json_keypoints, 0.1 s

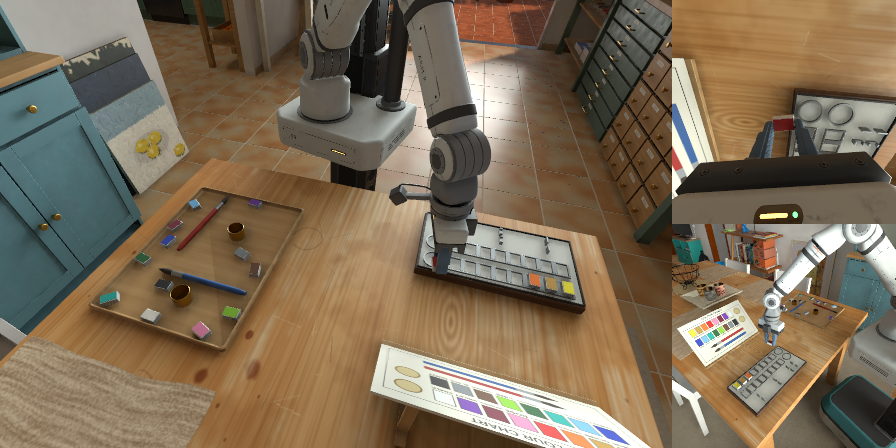R 402 478 72, 2 11 -99, -92 -40 -6, 29. Camera 866 519 574, -62 -36 -70, -52 86 1
{"arm": {"points": [399.1, 464.5, 191.0, 424.2, 487.7, 73.4, 379.0, 468.2, 70.2]}}

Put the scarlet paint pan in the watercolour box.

{"arm": {"points": [373.3, 511.2, 190.6, 399.0, 534.0, 73.2, 354.8, 517.2, 69.9]}}
